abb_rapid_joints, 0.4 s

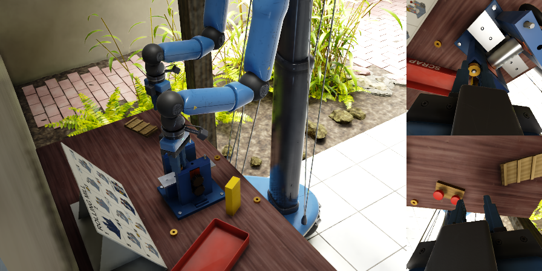R joints -30 6 100 0 -106 0, 418 -20 965, 0 0 -100, 50 -87 0, 35. L joints 19 6 103 0 -109 -62, 444 343 977, 0 0 -100, -68 -73 0, 21. Torso joints 828. Base. Camera 604 1270 1778, -21 -78 -60, -95 30 -7
T_ROB_R: MoveAbsJ [-30.1,6.2,100.0,-0.1,-106.4,0.1], vmax, fine, tool0;
T_ROB_R: g_MoveTo 34.6;
T_ROB_L: MoveAbsJ [19.4,5.8,102.7,0.1,-108.6,-62.4], vmax, fine, tool0;
T_ROB_L: g_MoveTo 21.5;
Set_torso [827.5];
Set_base [0.0,0.0,0.0];

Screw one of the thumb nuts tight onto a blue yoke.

T_ROB_L: MoveAbsJ [19.4,5.7,102.8,0.1,-108.3,-113.7], vmax, fine, tool0;
T_ROB_L: g_MoveTo 16.1;
Set_base [-0.1,0.0,0.0];
